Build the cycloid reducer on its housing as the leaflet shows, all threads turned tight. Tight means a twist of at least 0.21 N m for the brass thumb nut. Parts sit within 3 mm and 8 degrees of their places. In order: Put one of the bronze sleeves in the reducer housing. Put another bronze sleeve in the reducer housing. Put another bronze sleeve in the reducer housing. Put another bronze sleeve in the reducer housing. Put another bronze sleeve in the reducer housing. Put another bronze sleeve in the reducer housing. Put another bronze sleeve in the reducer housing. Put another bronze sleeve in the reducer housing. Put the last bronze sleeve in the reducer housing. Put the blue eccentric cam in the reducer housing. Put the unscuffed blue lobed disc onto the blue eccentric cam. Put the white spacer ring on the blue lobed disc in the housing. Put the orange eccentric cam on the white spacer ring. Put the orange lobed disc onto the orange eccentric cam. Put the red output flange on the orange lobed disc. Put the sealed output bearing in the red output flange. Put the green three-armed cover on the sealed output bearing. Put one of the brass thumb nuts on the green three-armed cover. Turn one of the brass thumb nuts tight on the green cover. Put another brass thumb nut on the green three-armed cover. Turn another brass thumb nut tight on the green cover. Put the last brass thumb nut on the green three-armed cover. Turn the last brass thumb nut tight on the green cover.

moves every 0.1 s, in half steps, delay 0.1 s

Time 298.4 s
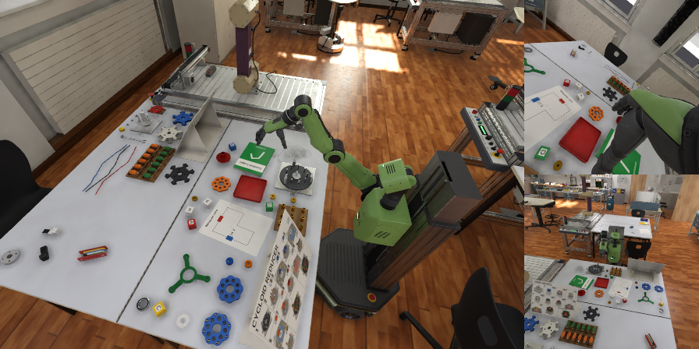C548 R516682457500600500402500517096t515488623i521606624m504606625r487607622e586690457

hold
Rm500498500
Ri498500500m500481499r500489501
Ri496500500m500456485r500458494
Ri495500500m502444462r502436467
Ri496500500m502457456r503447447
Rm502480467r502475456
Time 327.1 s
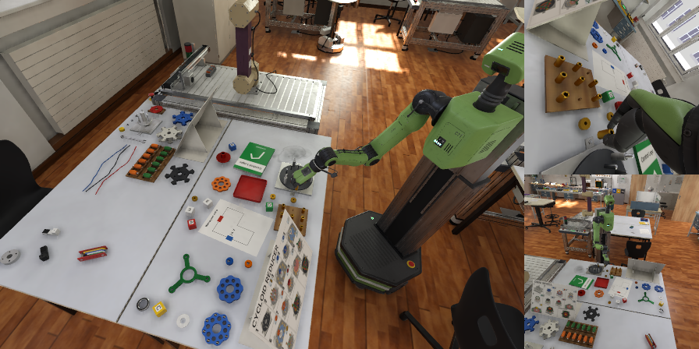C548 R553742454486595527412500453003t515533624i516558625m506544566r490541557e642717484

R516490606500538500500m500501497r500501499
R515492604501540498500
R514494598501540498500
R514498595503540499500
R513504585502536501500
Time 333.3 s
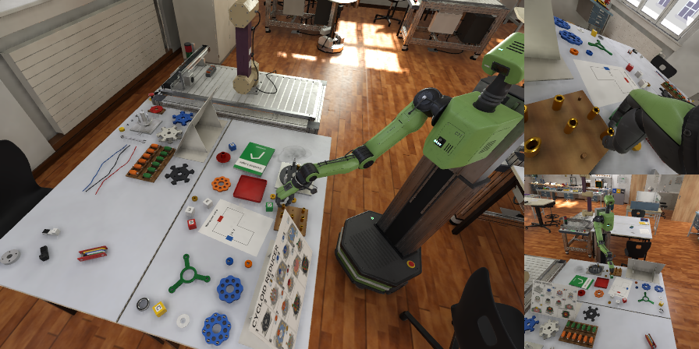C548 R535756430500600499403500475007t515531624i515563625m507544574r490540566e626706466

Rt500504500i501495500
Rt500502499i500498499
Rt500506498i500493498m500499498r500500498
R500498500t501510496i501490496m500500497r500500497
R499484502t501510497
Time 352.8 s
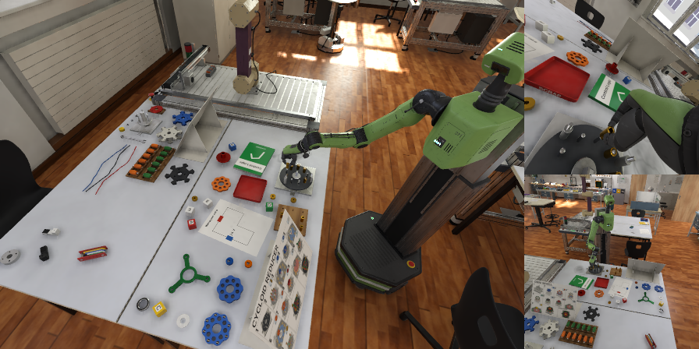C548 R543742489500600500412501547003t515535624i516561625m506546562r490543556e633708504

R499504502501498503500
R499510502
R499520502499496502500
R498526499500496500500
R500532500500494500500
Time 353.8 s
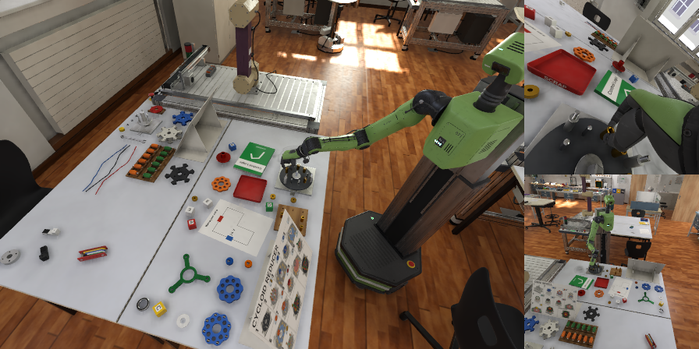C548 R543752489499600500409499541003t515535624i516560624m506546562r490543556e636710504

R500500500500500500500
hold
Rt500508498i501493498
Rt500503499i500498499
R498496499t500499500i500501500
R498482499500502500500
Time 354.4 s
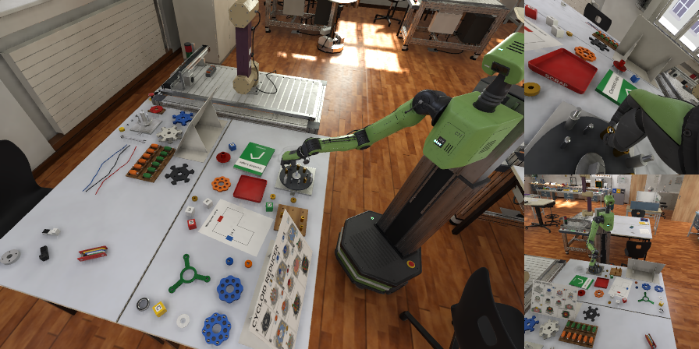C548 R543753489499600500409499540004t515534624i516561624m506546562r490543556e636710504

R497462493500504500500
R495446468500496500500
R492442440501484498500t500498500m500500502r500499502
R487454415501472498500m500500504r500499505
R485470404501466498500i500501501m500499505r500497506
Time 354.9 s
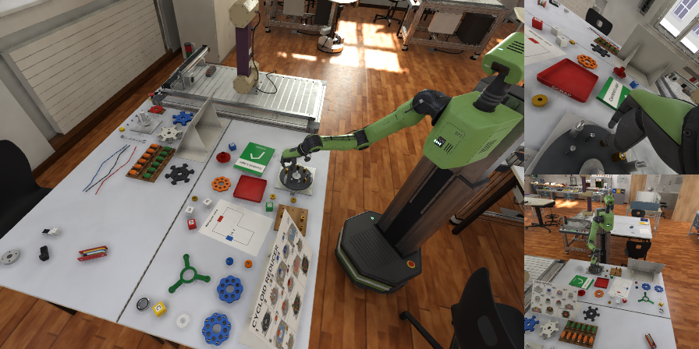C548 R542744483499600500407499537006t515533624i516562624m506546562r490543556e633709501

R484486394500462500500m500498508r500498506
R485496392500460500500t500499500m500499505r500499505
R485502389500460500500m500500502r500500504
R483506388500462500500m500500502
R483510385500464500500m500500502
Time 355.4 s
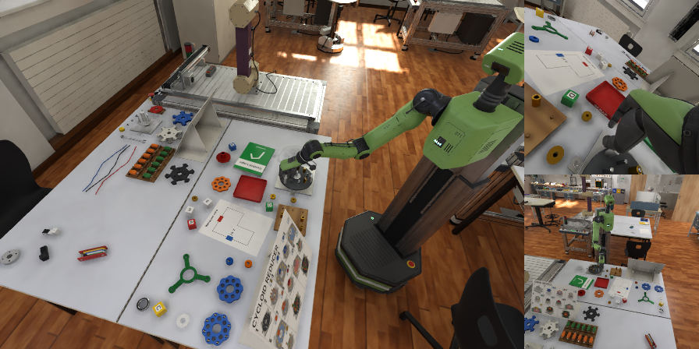C548 R538740457500600500400500505008t515531624i516563625m506544570r490540565e629709484

R483514385500464500500
R484516386500466500500m500500502
R485520389500468500500m500500502
R488522406500474500500m500500502
R492522430500482500500
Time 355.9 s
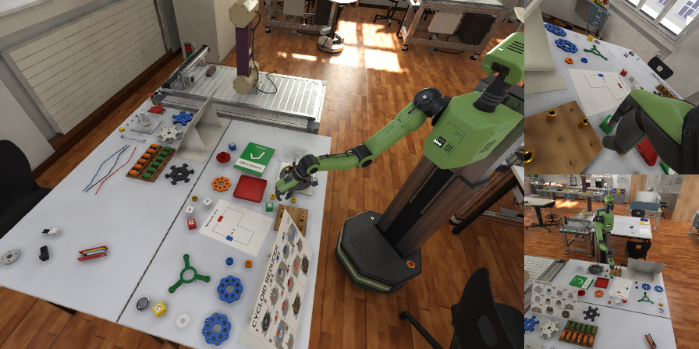C548 R533744428500600500404500473008t515531624i516563625m506543573r490540566e623703464

R497514462500490500500
R500504486
hold
hold
R501522498499502502500t500497500i499503500
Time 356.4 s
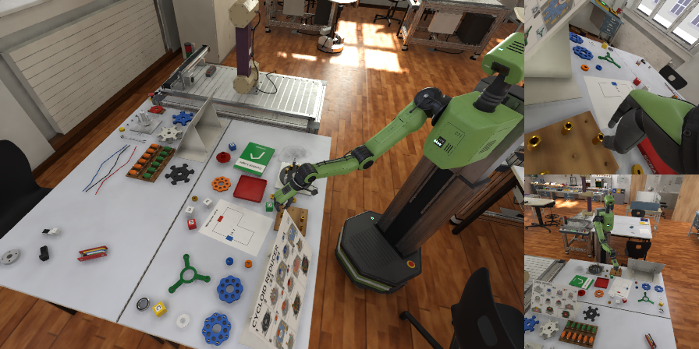C548 R532746419501600501406501465008t515531624i516563625m506544574r490540566e621699458

R501542498
R501550498
R499538497499500502500
R501522498i500501500
R502508501500500500500
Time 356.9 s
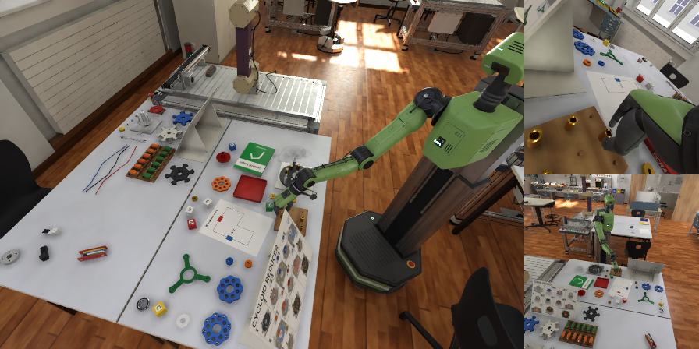C548 R532755418500600500406500465012t515528624i515565625m506544574r490540566e621700458

hold
hold
Rt500503500i500496500
Rt500504500i500495500
Ri500495500
Rt500504500i501494500
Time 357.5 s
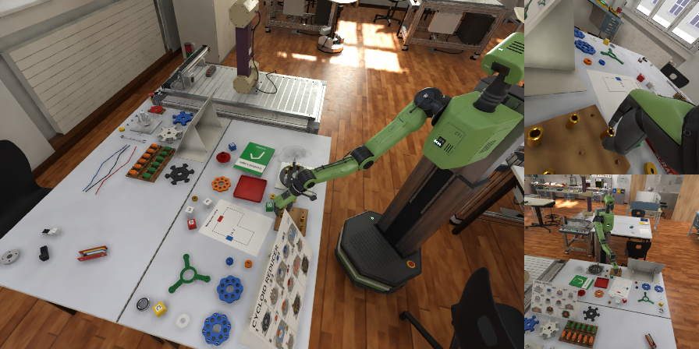C548 R532756418500600500406500465009t515530624i515563626m506544574r490540566e621700458

Rt500503500i501495500
Rt500501501i500499500
Rt500503499i500495498
Rt501508498i501491497m500500497r500501498
R500498500t501511496i502488496r500500497
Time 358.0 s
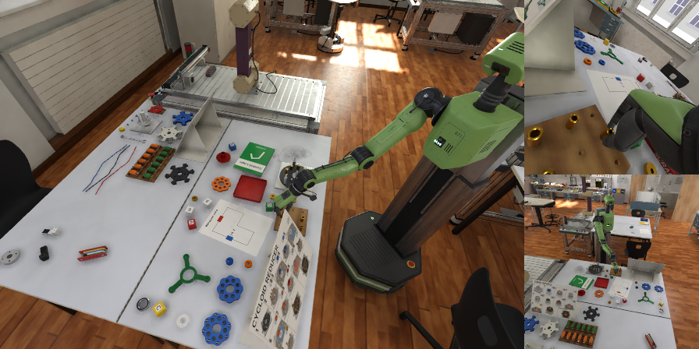C548 R532756418500600500406500465005t515531625i516560626m506544574r490540566e621700458

R502484501i502490496m500500497
R506468509500502500500t501512496i502489496m500500497r500500497
R522462539500510500500m500500497r500500497
R540464567500516500500m500500497
R554470589500520500500m500500497r500500497
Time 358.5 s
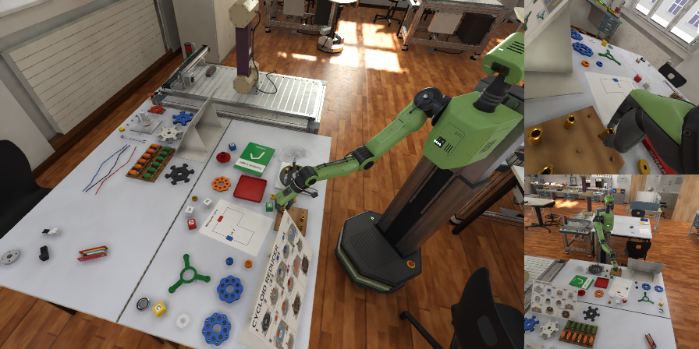C548 R534751421500600499405500468003t515533624i516558625m506544570r490540562e624703461

R558472594500524500500
R557474598501526498500m500500497r500501497
R557474598501528498500
R559478599501530498500m500500497r500501498
R561480600501534498500
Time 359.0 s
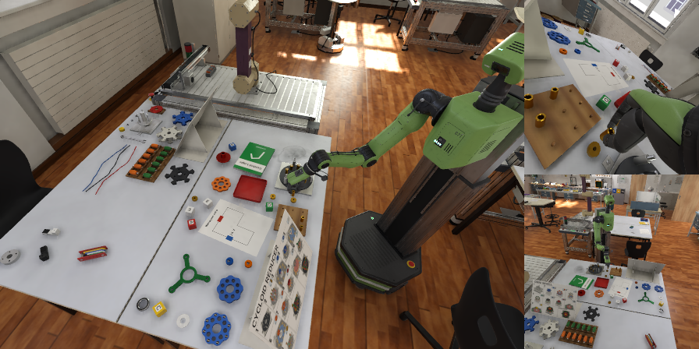C548 R548743445499600499401499488003t515533624i516558625m507544566r490541558e637714479

R559482599501536498500
R559486599501538498500t502511497m500501498r500501499
R557492595500540500500
R551496589500538500500
R544508575501532498500
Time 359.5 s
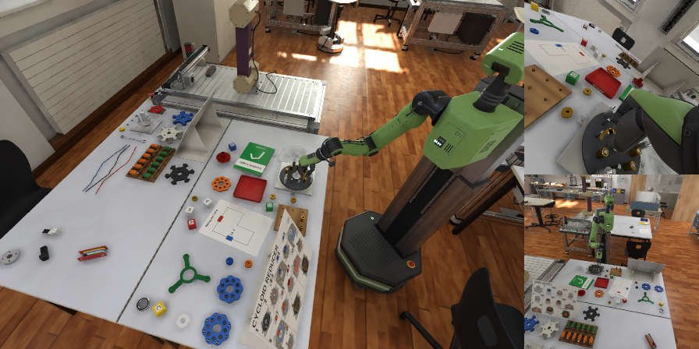C548 R563739470499600499402500519004t515533624i516558625m507545563r490542556e648716501

R533518555501522498500
R518518531501512498500
hold
R499500502
hold
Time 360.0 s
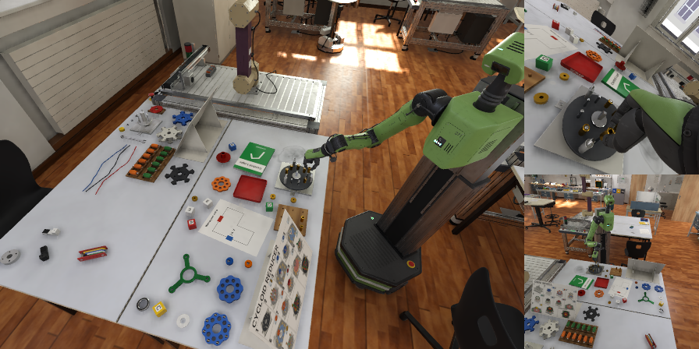C548 R570742482500600499407500536004t516533624i516558625m507545562r490542556e653714513

R499500502
R498504503
R498508503
R499518502500498500500
R500526500500494500500
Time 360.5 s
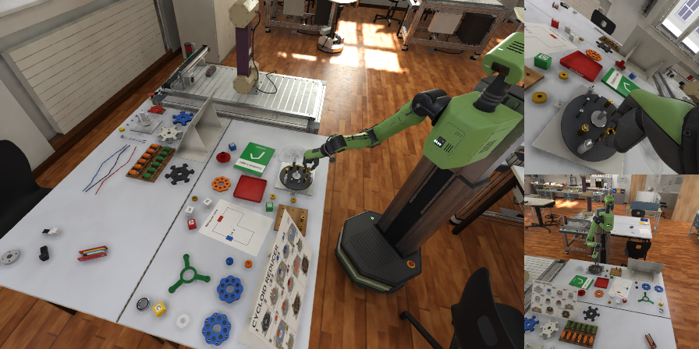C548 R570743482500600500407500536004t516533624i516558625m507545562r490542556e653714513

R500532500500494500500
R500534500500492500500
R500534500499492502500
R500532500499494502500
R500520500500496500500
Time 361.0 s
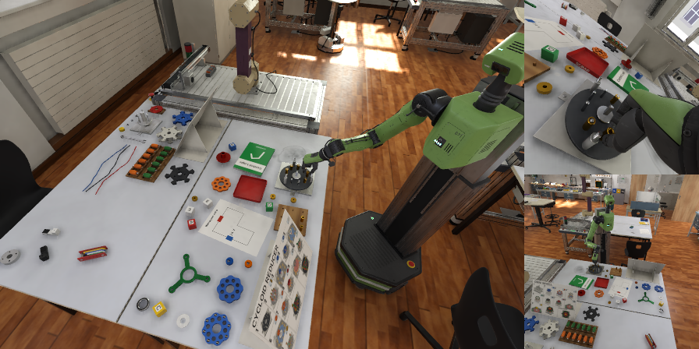C548 R570752482499600500405500530004t516532624i516558625m507545562r490542556e656715513

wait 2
R500500500t500509498i501492498
Rt500503499i500497499
Rt500499500i500501500
Rt500498500i500502500
hold
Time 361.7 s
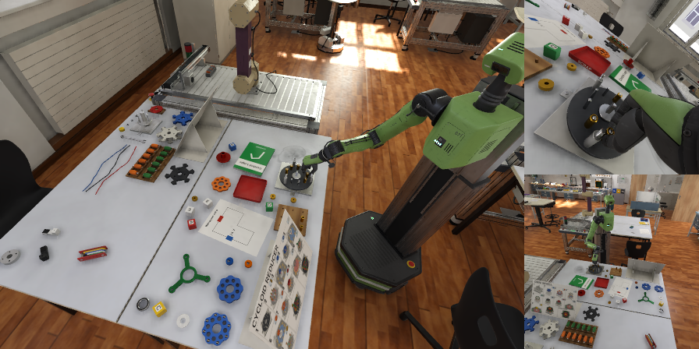C548 R570753482500600500404500529006t516531624i516559625m507545562r490542556e657715513

hold
R500496500
R500480500500504500500
R498460496500508500500
R497432483
R495416468i500502500m500499504r500499504
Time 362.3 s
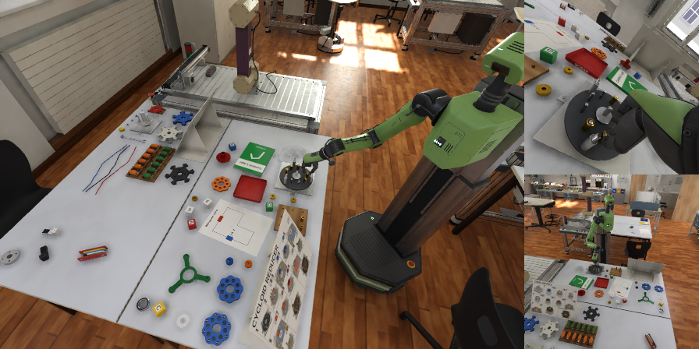C548 R570748482500600500405500532008t516530624i516560625m507545562r490542556e656715513

R490420443500488500500t499500500i499502500r500499505
R486440423500472500500i499502500m500499508r500499505
R484464415500464500500i499501500m500500505r500499506
R484482412500462500500i500501500r500499505
R483496410500460500500m500500502r500499504
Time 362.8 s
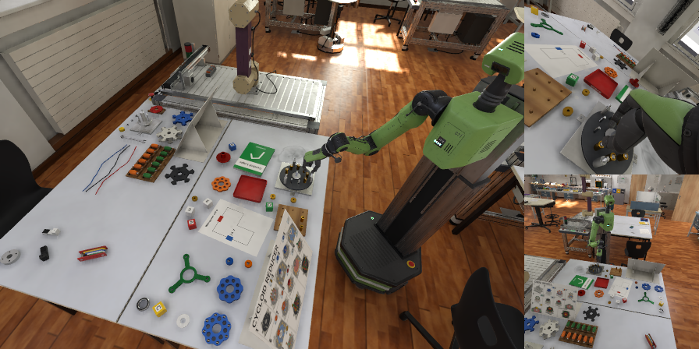C548 R567732465500600500401500514009t515530624i515563625m507544570r490541563e647716500

R483504407500460500500m499500502
R480512403500462500500r500500501
R481518399500462500500m500500502
R480526396500462500500m500500502
R481532391500462500500m500500502
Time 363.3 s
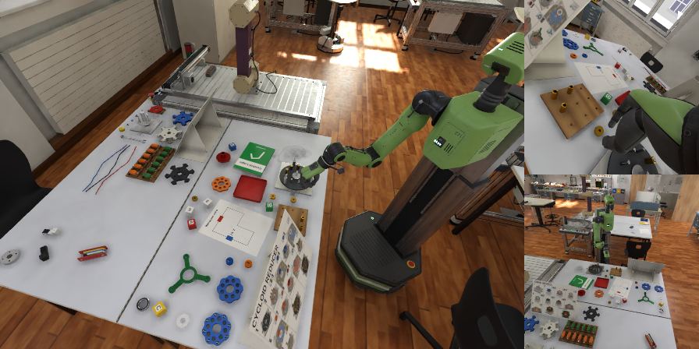C548 R562735441500600500402500479009t515530624i515564626m506544572r490540566e644718480

R481538391499464502500m500500502
R480540396499468502500
R485540413499476502500
R489534433499482502500
R495522463
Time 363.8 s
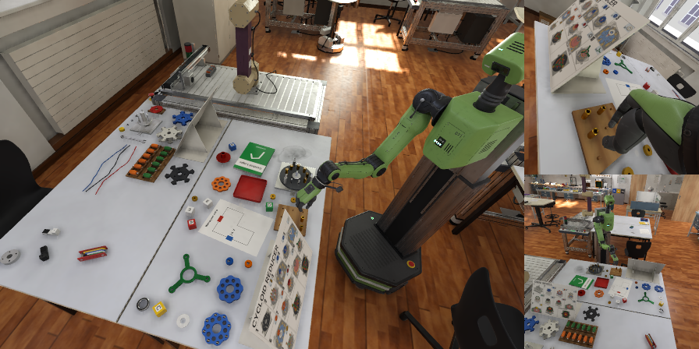C548 R557745416500600500412500453009t515530624i515564626m506544574r490540566e641714461

hold
R501500498500500500500
hold
hold
R500522500500502500500t500497500i500503500
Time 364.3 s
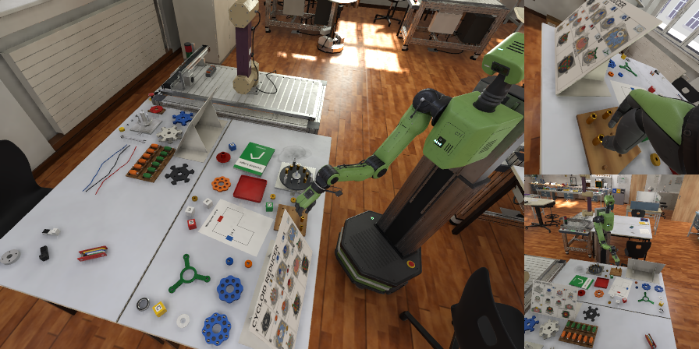C548 R557746413500600500413500450009t515530624i515564625m506544574r490540566e641713458

R502544501
R501550503500502500500
R499538502500502500500
R500522500
hold
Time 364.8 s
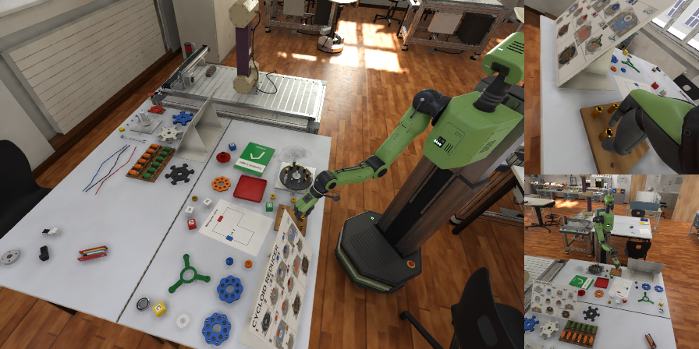C548 R557755413500600500413500452013t515527624i516566625m506544574r490540566e642714459

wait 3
Rt500505500i500496500
Rt500506500i500495500
Ri500495500
Rt500505500i500494500
Rt500504500i500495500
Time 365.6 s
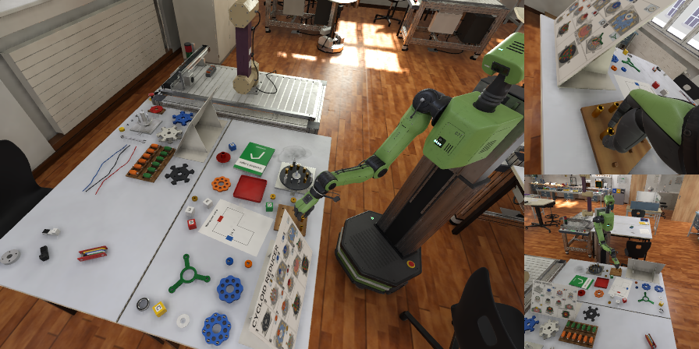C548 R557756413500600500412500452006t515532624i516562626m506544574r490540566e642714459

Rt500500499i500498500
Rt501504498i501495498m500500499
Rt501509497i502491497m500500497r500500497
R500498500t501513497i502489496
R501484503t501512497m500500497r500500497
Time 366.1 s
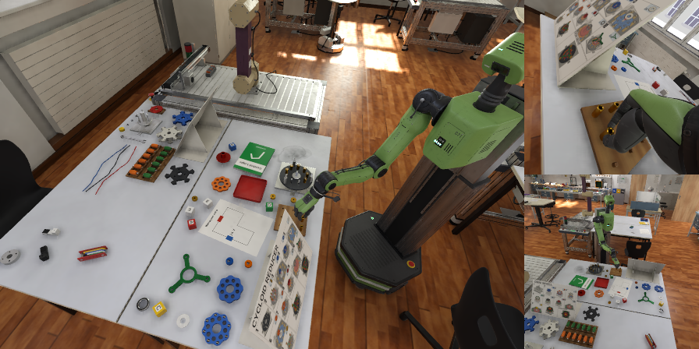C548 R557756413500600500412500452004t515533624i516559625m506544574r490540565e642714459

R499468509500502500500m500500497r500500497
R492456533500510500500m500500497
R486454560500520500500m500500497r500500497
R482452582500528500500
R481452590500532500500m500500497r500501497
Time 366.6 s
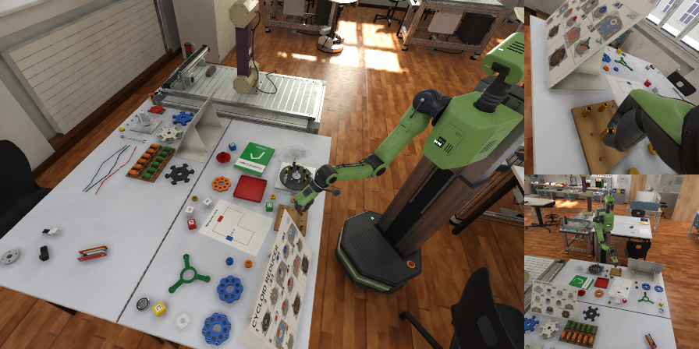C548 R555748420500600500409500458003t515534624i516559625m507544569r490540561e641714463

R479454594500534500500
R479458597501536498500
R479462597501536498500m500500497r500501498
R479466594500536500500
R480472592500536500500
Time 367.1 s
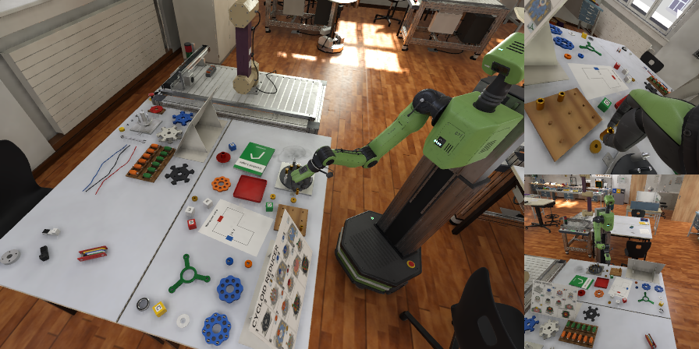C548 R550737443500600499401500487003t515534624i516559625m507544566r490542558e636714477

R480478592500536500500m500501498r500501499
R481484590501536498500
R481494590501536498500
R479512589500534500500
R482532584502530501500
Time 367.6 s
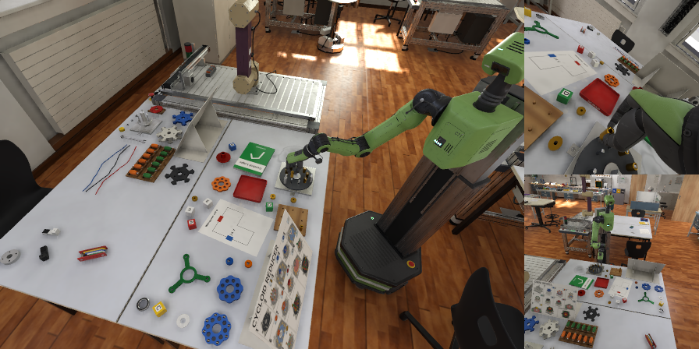C548 R545732466500600499402501519004t515534624i516559625m507545562r490543556e631710492

R489546560502518501500
R495550533
R498534513
R499514504500500500500
hold
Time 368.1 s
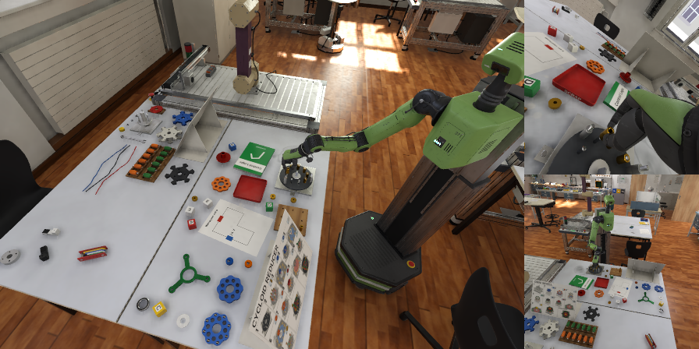C548 R542742479500600500406500533004t515534624i516559625m507545562r490543556e633710499

R500498500
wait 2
R500502500
R497508501499500502500
R497520501
R500528500499498502500
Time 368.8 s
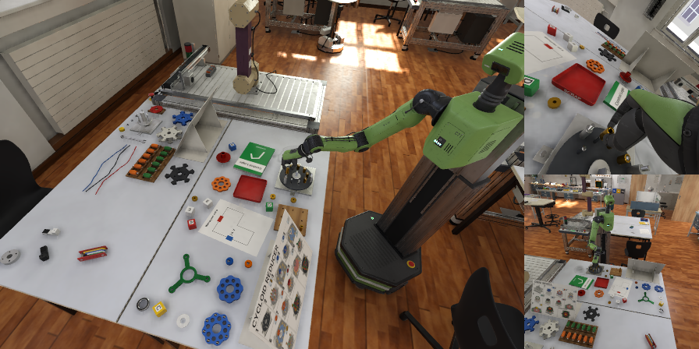C548 R542743479500600499406500533004t515534624i516559625m507545562r490543556e633710499

R500532500500496500500
R500532500500494500500
R500532500
R501530498500496500500
R500520500
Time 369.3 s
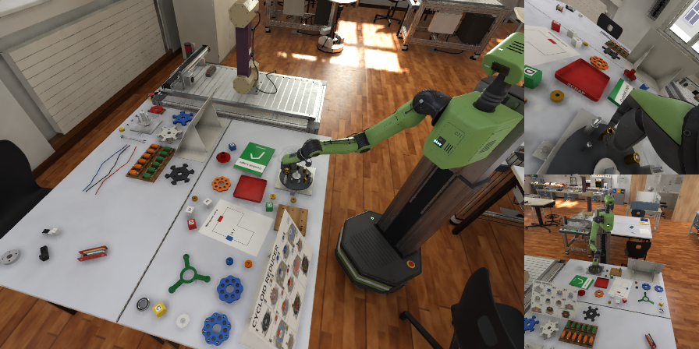C548 R542751479500600499405500530004t515534624i516559625m507545562r490543556e635711498

R500508500
hold
hold
Rt501506498i501495498
Rt499500500i500499500
Rt500498500i500501500
